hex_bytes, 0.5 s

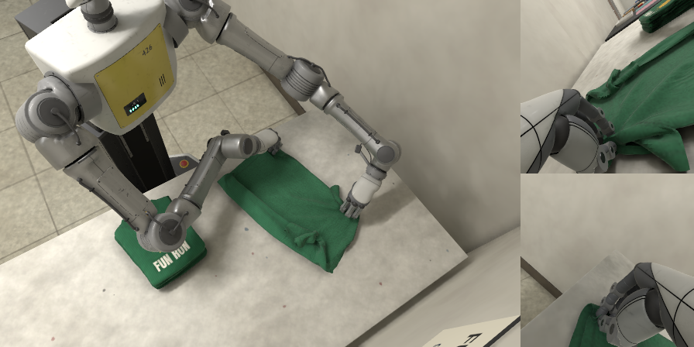R 63 1145 701, 13 98 12, 75 -18 63, 0, tips 19 51 130, 25 61 135, 6 56 132, -11 58 132. L 331 1147 475, -11 98 -16, 54 19 82, 0, tips 19 -50 129, 26 -64 135, 5 -61 134, -12 -61 132. Base. Camera 1165, 3 89 46, 100 -3 0

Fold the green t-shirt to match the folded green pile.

8057EC7FE800800800FFF8048487CB7EF7C07D87F47D67F48007EB8007FF804806800800800FFF8017DC7FA7FA82C7E97FF8257FF8008307F6800800800
